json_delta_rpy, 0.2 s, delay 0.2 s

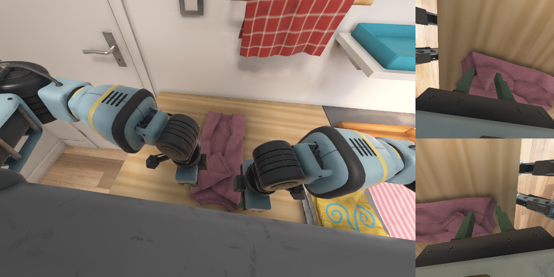R 298 -72 84, 1 10 -99, -100 -8 -1, 46. L 337 72 87, 3 -9 -100, 100 8 2, 46. Base. Head 8 55. Camera 171 10 533, 57 8 -82, 14 -99 0

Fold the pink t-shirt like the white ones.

{"right": {"position": {"x": -0.1, "y": 0.8, "z": -1.2}, "rotation": {"roll": -0.2, "pitch": 0.1, "yaw": -1.0}}, "left": {"position": {"x": -4.2, "y": -0.4, "z": -1.3}, "rotation": {"roll": 0.2, "pitch": -0.1, "yaw": -0.6}}}
